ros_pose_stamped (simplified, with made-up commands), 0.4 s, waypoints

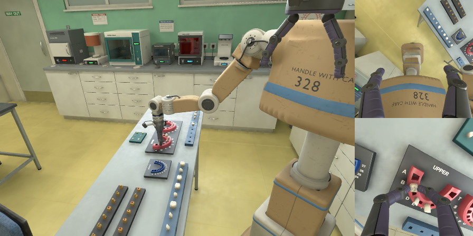R 237 -660 46, -1 -1 -100, -43 -90 1, 12, tips 0 -15 145, 0 14 146. L 281 -44 576, 0 0 -100, 0 -100 0, 126, tips 0 75 146, 0 -74 147. Base. Camera 749 117 679, -56 -68 -46, -76 65 -3
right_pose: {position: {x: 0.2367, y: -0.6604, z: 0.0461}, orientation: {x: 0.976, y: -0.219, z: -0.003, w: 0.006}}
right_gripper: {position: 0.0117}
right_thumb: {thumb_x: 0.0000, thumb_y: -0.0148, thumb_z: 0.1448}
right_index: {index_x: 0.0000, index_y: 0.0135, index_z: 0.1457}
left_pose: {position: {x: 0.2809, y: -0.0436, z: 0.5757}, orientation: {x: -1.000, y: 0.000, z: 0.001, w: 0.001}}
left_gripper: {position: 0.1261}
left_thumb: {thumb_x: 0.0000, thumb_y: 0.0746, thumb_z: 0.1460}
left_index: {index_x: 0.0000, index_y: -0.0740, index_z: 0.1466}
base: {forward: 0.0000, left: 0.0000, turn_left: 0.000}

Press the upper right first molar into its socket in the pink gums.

right_pose: {position: {x: 0.2367, y: -0.6600, z: 0.0681}, orientation: {x: 0.976, y: -0.219, z: -0.003, w: 0.006}}
right_gripper: {position: 0.0211}
right_thumb: {thumb_x: 0.0000, thumb_y: -0.0198, thumb_z: 0.1454}
right_index: {index_x: 0.0000, index_y: 0.0187, index_z: 0.1462}
left_pose: {position: {x: 0.2808, y: -0.0429, z: 0.5756}, orientation: {x: -1.000, y: 0.000, z: 0.002, w: 0.002}}
base: {forward: 0.0000, left: 0.0001, turn_left: 0.000}
